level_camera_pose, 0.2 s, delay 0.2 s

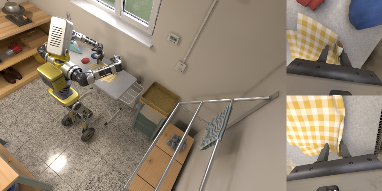R -93 1292 1207, -7 99 -10, 57 12 82, 34. L -286 1291 1341, -7 99 -10, 56 12 82, 34. Base. Camera 2195, 14 80 58, 98 -18 0
R477823552493599490557512582034 L429823585493599490556512582034 B500500500

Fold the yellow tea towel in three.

R475817551494600492559510580034 L428817584494600492559510580034
